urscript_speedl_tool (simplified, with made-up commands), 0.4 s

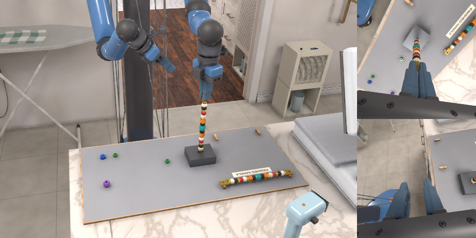R -11 627 1261, 67 71 22, 31 0 -95, 28. L 112 634 1065, 0 100 0, 63 0 -78, 5. Base. Camera 921, 2 57 82, 100 -3 0

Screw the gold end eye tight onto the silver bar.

right: speedl(in_tool([0.000, 0.000, 0.000, 0.00, 0.00, 0.00]), a=5)
right: rq_move(179)
left: speedl(in_tool([-0.001, -0.001, 0.000, 0.01, -0.02, 1.96]), a=5)
left: rq_move(255)
set_base([0.000, 0.000, 0.000])
